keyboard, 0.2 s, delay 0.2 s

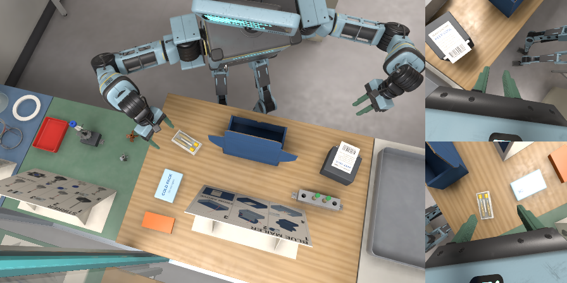R -270 1143 432, 32 93 -19, -53 1 -85, 88. L 477 1160 532, -46 88 -10, -20 0 98, 30. Base. Camera 1337, -7 94 33, 100 7 0

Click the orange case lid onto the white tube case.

B 13 3 5.5
